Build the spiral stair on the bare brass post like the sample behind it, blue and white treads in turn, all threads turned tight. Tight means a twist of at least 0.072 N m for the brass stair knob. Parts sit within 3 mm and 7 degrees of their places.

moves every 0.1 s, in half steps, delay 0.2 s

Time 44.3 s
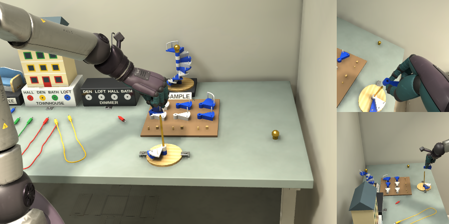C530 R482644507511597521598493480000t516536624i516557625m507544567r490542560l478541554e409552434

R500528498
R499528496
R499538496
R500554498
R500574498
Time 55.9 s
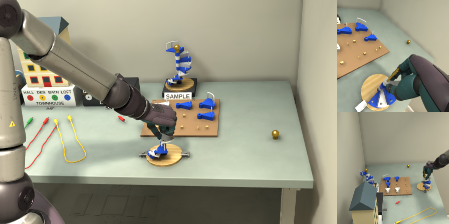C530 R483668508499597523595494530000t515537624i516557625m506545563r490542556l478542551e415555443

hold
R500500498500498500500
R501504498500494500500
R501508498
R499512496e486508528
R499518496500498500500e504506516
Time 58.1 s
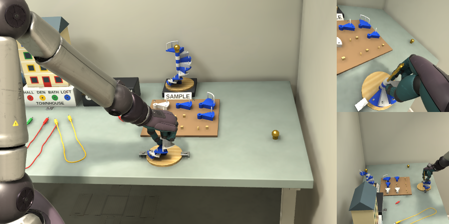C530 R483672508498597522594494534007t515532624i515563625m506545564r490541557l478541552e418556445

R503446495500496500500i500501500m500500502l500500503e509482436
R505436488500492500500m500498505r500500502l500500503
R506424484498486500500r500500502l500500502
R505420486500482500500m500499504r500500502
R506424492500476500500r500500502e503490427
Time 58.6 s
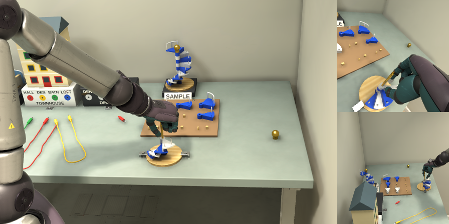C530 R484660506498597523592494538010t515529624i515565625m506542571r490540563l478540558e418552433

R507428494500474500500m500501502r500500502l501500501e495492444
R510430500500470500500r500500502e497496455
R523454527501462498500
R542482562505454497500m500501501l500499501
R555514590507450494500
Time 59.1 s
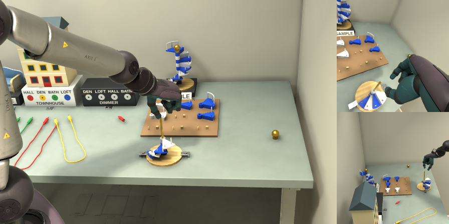C530 R486645506494597521583493555010t515529624i515565625m506543573r490540566l479540559e419551421

R561534600509452494500
R560542603509454494500
R558546605509456496500
R558546605511456495500
R558548605511456495500
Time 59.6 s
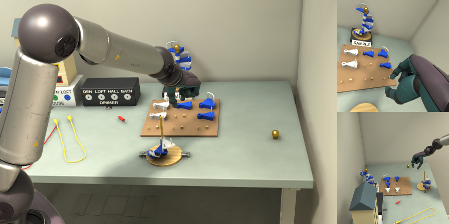C530 R499651528489597523559487580010t515529624i515565625m506544574r490540566l478539560e452563425

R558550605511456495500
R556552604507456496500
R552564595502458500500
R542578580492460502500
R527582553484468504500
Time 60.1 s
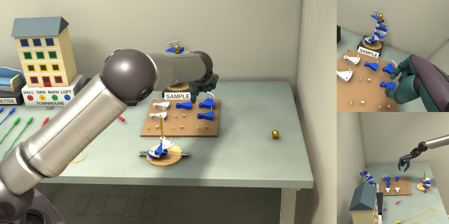C530 R511661551483595524529481594010t515529624i515565625m506544574r490540566l478539560e478591435

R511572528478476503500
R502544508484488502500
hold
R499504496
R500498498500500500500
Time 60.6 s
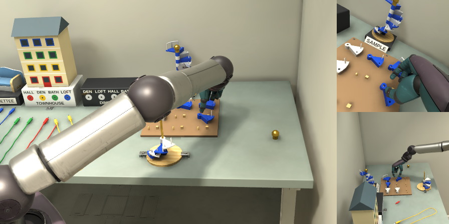C530 R514675557477597510513493599010t515529624i515565625m506544574r490540566l478539560e482608450

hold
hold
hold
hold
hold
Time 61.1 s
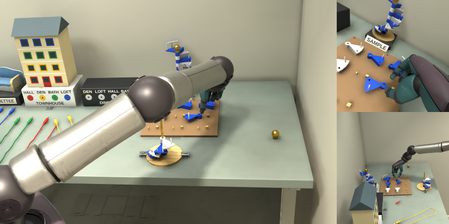C530 R514675557477597510513493599010t515529624i515565625m506544574r490540566l478539560e482608450

R500498498500502500500
R498496499500516500500
R495496497500532500500
R493492496500550500500
R492492494500562500500
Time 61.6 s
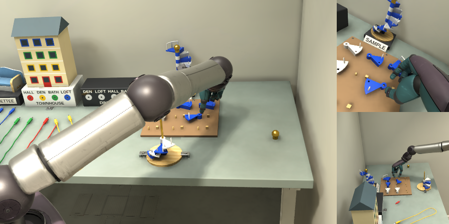C530 R514675558478597512521493598010t515529624i515565625m506544574r490540566l478539560e481605449

R492492494500570500500
R492492494500574498500
R492492494500576498500
R493488496500576498500
R493488496500576500500
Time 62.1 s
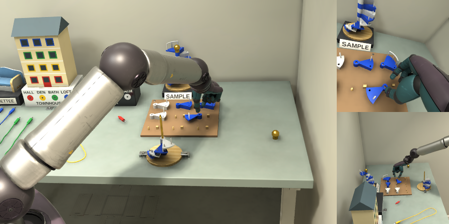C530 R513674557486597520566494575010t515529624i515565625m506544574r490540566l478539560e464585456

R493486496500576500500
R493486498500576498500
R491486498500576498500
R490488500500576498500
R490494500500576498500
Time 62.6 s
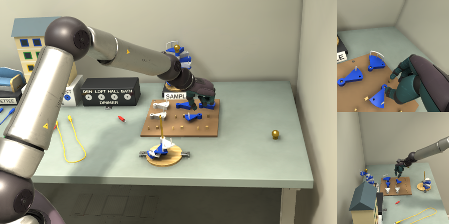C530 R512672556499597525596494528010t515529624i515565625m506544574r490540566l478539560e432581478

R490500500498576499500
R488504501498576499500
R488506501498576499500
R488508501498574499500
R490508500498574500500
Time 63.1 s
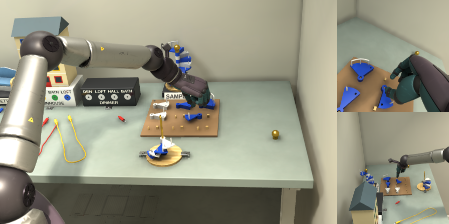C530 R511672557513597522596493472010t515529624i515565625m506544574r490540566l478539560e416595492

R492508500500574500500
R494506499500568500500
R494506501500562500500
R496506501500556500500
R495506497500546500500
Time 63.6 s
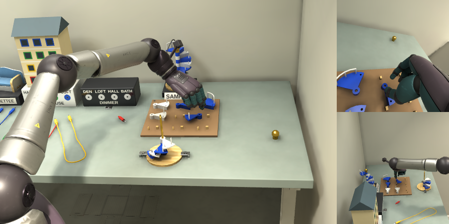C530 R510673557523597512568493427010t515529624i515565625m506544574r490540566l478539560e424614499

R496504493500530502500
R496502491
R498498492500504502500
hold
hold
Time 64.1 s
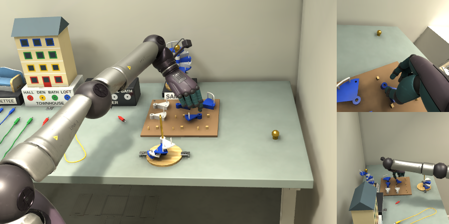C530 R509674557525597507551493414010t515529624i515565625m506544574r490540566l478539560e441630496

hold
hold
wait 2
R498516492500496500500t500497500i500502500
R498534490500494500500
R495542489500494500500
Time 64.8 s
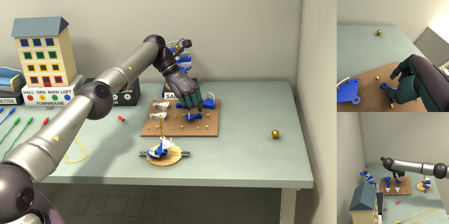C530 R509674557524597507551493414011t515529624i515565625m506544574r490540566l478539560e440630497

R496536491
R499522494
R499510496
hold
Rt500504500i500496500
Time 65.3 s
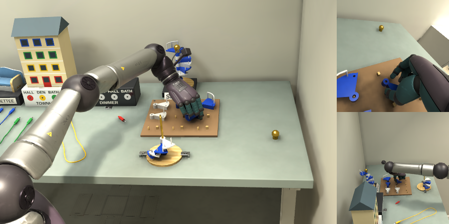C530 R509682556524597507553493416014t515526624i515567625m506544574r490540566l478539560e433626499

hold
Rt500504500i500495500
Rt500504500i500495500
Ri500495500
Rt500503500i500495500
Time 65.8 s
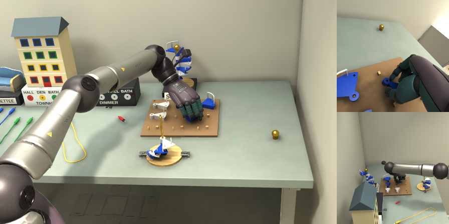C530 R509682556524597507553493416008t515530624i516563625m506544574r490540566l478539560e433626499

Rt500503500i501495500
Rt500504500i501495500
Rt500501500i500498499
Rt501504499i501495498m500500498r500500498l501500499
Rt501505498i501495498m500500497r500500497l501500497
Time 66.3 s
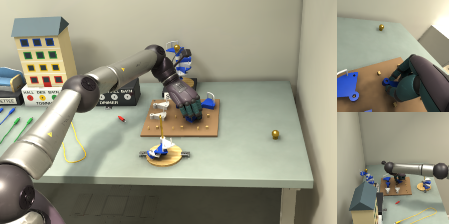C530 R509682556524597507553493416002t515534624i516557626m506544574r490540566l478539560e433626499

Rt501506498i501494498m500500497
Rm500500497r500500497l501500497
Rt500506499i501493498m500500497r500500497
Rm500500497l500500498
Rm500500497r500501497l500501498
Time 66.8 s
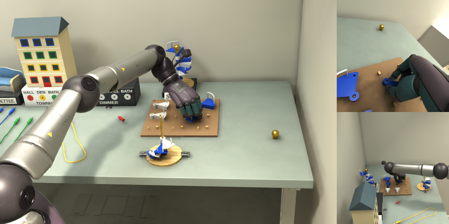C530 R509682556524597507553493416001t516534624i516556625m506544570r490540562l479539556e433626499

Rm500500497
Rt500507498m500500497r500501498l500501498
Rr500501498
Rm500500498l500501499
Ri501493498r500501499l500501499
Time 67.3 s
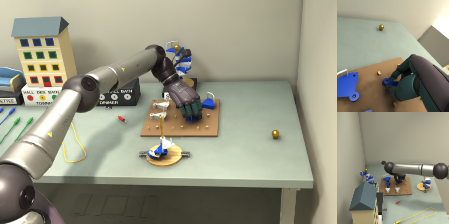C530 R509682556524597507553493416001t515534624i517556625m507544566r490541559l479540553e433626499

Rr500501499
R499498494t501507498i501492498
Ri501492497m500501499l500500499
Rt501508497r499501499
Ri501492497
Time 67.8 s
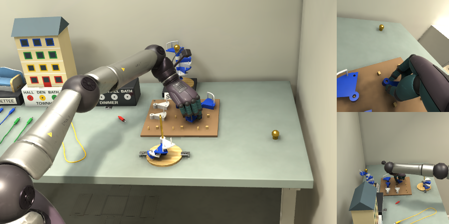C530 R509682556524597507553493416000t516535624i517556626m507544564r490542557l478541552e432625499

Rt500509497m500500499l500501499
R497490497r500500499
R497476497i501491497
R497454497500498500500t500510497
R497430495500496500500
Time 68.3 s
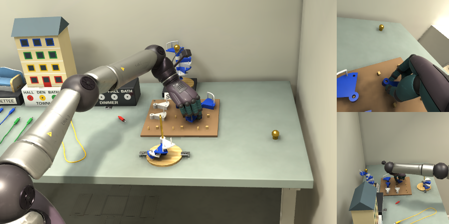C530 R509682556524597507553493416001t516534624i517555625m507545563r490543556l478542551e432625499

R495422489500490500500
R493428479500478500500
R487440472500466500500
R483446465500458500500
R481442455500448500500
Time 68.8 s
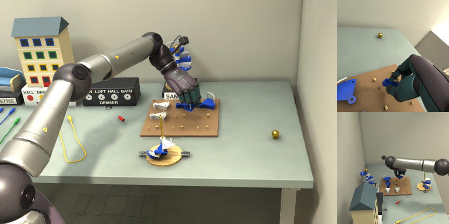C530 R508668554523597509560493421000t515535624i516555625m507545563r490543556l478542551e423610498

R479438447500438500500
R476434442500432500500
R473434441500428500500
R471436441500428498500
R471438441500426498500
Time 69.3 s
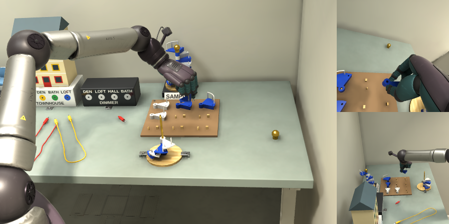C530 R504655545517597518588493453000t515535624i516555625m507545563r490543556l478542551e406582484

R470444437500428498500
R472452435498428500500
R471468429498428500500
R468480427500428500500
R466490428500432500500
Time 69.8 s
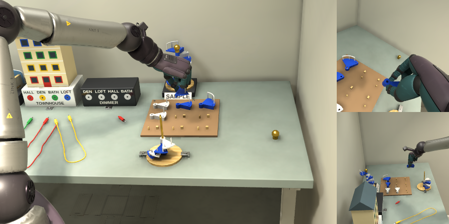C530 R497643532505597524600493506000t515535624i516555625m507545563r490543556l478542551e408560457

R468494434500438500500
R469498438500444500500
R471498441500446500500
R471498441500448500500
R475498446500452498500
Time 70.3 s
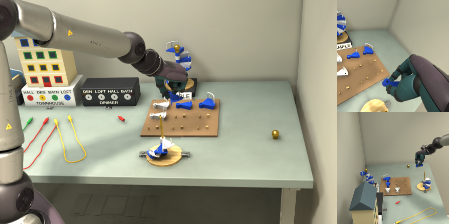C530 R490642518494597523586493551000t515535624i516555625m507545563r490543556l478542551e417552432

R479498454501456498500t502509498
R484498467502468500500
hold
R496498493500492500500
hold
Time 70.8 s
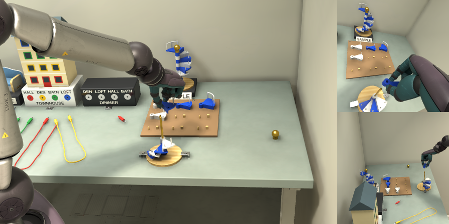C530 R485642508488597521566492575000t515535624i516555625m507545563r490543556l478542551e418551423

hold
R500502498
R498516500495504497500
R499530504492506494500
R499536504
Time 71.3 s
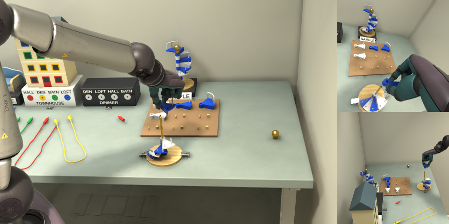C530 R485642508488597520564492576000t516535624i516555625m507545563r490543556l478542551e419551424

R499534502
R499530496
R499530496500500498500
R499546496e523506517
R499562496e537510518
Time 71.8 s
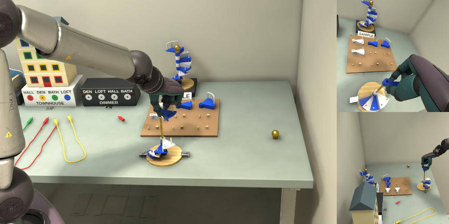C530 R485649509491598517566493575000t516535624i516555625m507545563r490543556l478542551e422552426

R497568497e549512515
R499560496e552514504
R499540496e541510498
R499522496e526508498
Re510502498
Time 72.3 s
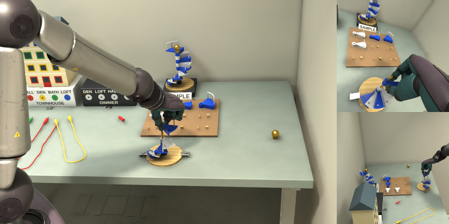C530 R485662509491598517566493575000t516535624i516555626m507545563r490543556l478542551e431554428

hold
hold
R500504498500494500500
R500506498500490500500
R501510498500490500500
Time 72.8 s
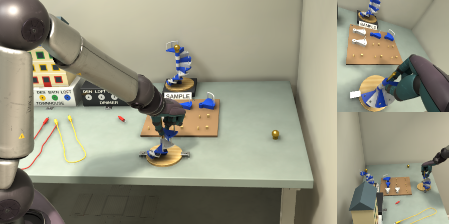C530 R485664508491598517566493575000t516535624i516555626m507545563r490543556l478542551e433555428

R500512498t499507497i501492497
R500516498500496500500t499506498i501493498l501500501
R500520498500494500500m500500501r500500501l501499501
Rt499506498i501492497
Rt499506498i502491497
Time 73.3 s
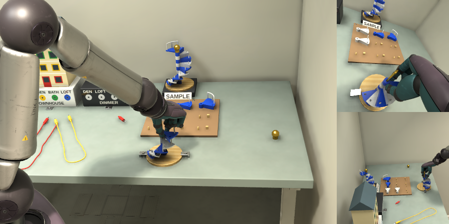C530 R485667508490598516562493578000t517536624i516556626m507545563r490543556l478542551e438556427

R498502500t499508498i502491497r500500499
Rm500500499
Rt498507498l500501499
Rt499505498i501493497
Rt499502499i500498499m500500501l500500501
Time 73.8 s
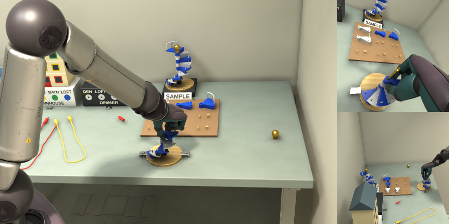C530 R485668508490598516560493580000t517537624i517555625m507545563r490543556l478542551e440557426

Rt500499500i500501500l500499501
Rt500497500i500504500
Rt500495500i500505500
R498498499t499492500i499509500m500500502r500498503l501499503
Rt499495500m500497505r500498506
Rt499498500i499504500m500499504r500499504
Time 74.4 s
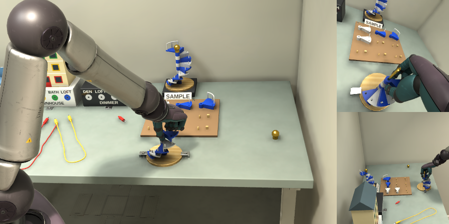C530 R485668509490598516560493580007t517531624i516561625m507545564r490542557l478541552e440557426

Rm500498505r500500502l501498503
Rm500499504r500500503l501498503
Rt499500501
Rm500500502l500500502
Rm500501502r500500502
